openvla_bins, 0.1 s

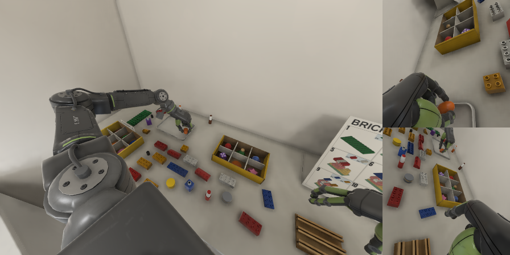R 367 230 316, -1 72 69, -45 -62 64, 96, tips 15 -12 123, 23 101 126, 6 106 125, -10 41 66, -21 39 60. L -39 18 697, 0 73 68, -100 -2 3, 4, tips 15 -39 124, 15 -72 125, 7 -43 65, -10 -41 58, -21 -41 53. Base. Head 43 43. Camera 534, 0 -73 -69

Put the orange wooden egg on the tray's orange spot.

128 128 128 128 128 128 255 128 128 128 128 128 128 128 128 128 128 128 128 128 128 128 133 122 117 128 127 127 0 127 127 128 128 128 128 128 128 128 128 128 128 128 127 127 128 128 128 128 128
